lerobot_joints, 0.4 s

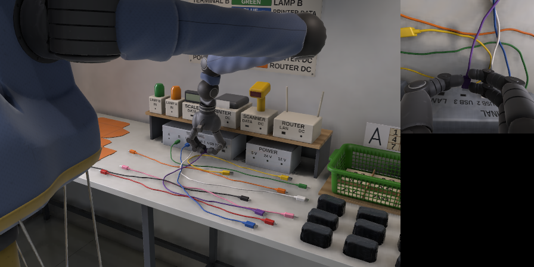R joints 85 37 -106 98 -63 -11 58, 789 -166 39, 13 9 -99, -2 100 9, 8, tips 0 -18 159, 15 11 159, -15 14 160. Torso joints 781. Base. Camera -550 -763 662, 85 39 -35, 42 -91 0
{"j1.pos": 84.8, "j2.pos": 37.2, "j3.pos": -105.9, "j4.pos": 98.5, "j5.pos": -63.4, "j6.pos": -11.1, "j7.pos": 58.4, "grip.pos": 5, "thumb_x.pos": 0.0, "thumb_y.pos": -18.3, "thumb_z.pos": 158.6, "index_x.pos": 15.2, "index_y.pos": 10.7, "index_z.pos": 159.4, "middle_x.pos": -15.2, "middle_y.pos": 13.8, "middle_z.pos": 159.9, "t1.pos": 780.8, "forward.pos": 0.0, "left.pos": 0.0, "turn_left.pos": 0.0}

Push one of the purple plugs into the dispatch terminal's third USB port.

{"j1.pos": 84.7, "j2.pos": 36.9, "j3.pos": -105.9, "j4.pos": 98.0, "j5.pos": -63.5, "j6.pos": -11.3, "j7.pos": 58.7, "grip.pos": 0, "thumb_x.pos": 0.0, "thumb_y.pos": -5.3, "thumb_z.pos": 150.9, "index_x.pos": 15.2, "index_y.pos": 1.6, "index_z.pos": 154.2, "middle_x.pos": -15.2, "middle_y.pos": 2.3, "middle_z.pos": 154.1, "t1.pos": 780.8, "forward.pos": -0.1, "left.pos": 0.0, "turn_left.pos": 0.0}
